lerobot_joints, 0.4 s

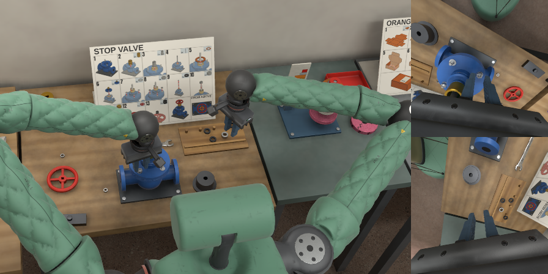R joints 102 60 -91 130 -80 93 -45, 581 -239 990, 0 1 -100, 91 42 0, 20. L joints 129 32 -124 133 -76 62 97, 542 59 945, 6 1 -100, -15 99 0, 20. Torso joints 554. Base. Camera -459 309 2437, 56 -25 -79, -29 -95 10
{"right_j1.pos": 102.5, "right_j2.pos": 60.1, "right_j3.pos": -91.3, "right_j4.pos": 129.7, "right_j5.pos": -79.6, "right_j6.pos": 93.0, "right_j7.pos": -44.9, "right_grip.pos": 18, "left_j1.pos": 128.7, "left_j2.pos": 31.6, "left_j3.pos": -123.7, "left_j4.pos": 132.5, "left_j5.pos": -75.9, "left_j6.pos": 61.7, "left_j7.pos": 97.3, "left_grip.pos": 18, "t1.pos": 553.6, "forward.pos": 0.0, "left.pos": 0.0, "turn_left.pos": 0.0}

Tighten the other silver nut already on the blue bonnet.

{"right_j1.pos": 102.5, "right_j2.pos": 60.1, "right_j3.pos": -91.3, "right_j4.pos": 129.7, "right_j5.pos": -79.6, "right_j6.pos": 93.0, "right_j7.pos": -44.9, "right_grip.pos": 18, "left_j1.pos": 128.2, "left_j2.pos": 31.6, "left_j3.pos": -124.0, "left_j4.pos": 132.6, "left_j5.pos": -76.8, "left_j6.pos": 61.4, "left_j7.pos": 97.7, "left_grip.pos": 18, "t1.pos": 553.6, "forward.pos": 0.0, "left.pos": 0.1, "turn_left.pos": 0.0}
